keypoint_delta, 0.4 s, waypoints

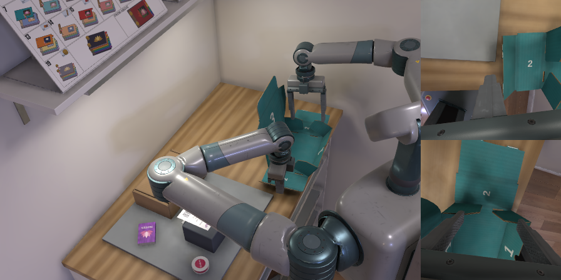R 277 1072 1327, 7 99 -15, 92 -12 -37, 105. L 130 1090 981, 4 99 12, 31 -12 94, 0. Base. Camera 1161, -6 66 75, 100 9 0

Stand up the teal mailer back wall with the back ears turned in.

R510518495484490506477512511 L500501500501499505498500497 B500500500
